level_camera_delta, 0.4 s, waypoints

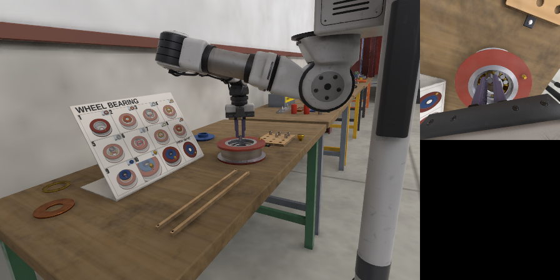R 105 240 966, -1 100 1, 100 1 -7, 13. Base. Camera 324, -2 25 97, 100 7 0

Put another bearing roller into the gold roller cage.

R500504500501500500497 B500500500
